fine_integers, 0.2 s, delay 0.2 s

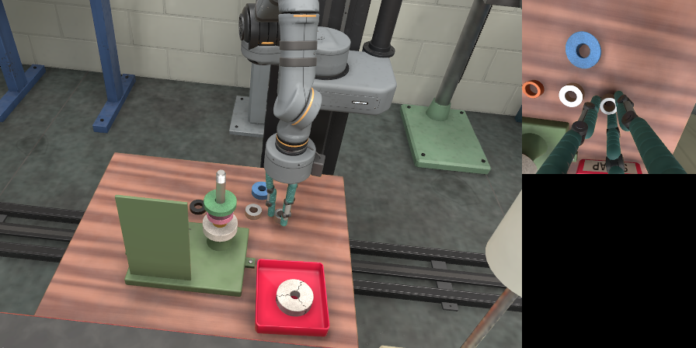R 428 -67 743, 0 0 -100, -78 63 0, 28. Base. Camera 1136 -118 1499, -74 0 -67, -7 99 8
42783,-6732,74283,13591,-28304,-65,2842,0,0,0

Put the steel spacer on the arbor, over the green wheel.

42954,-7026,78965,13603,-28317,-52,2105,0,2,0
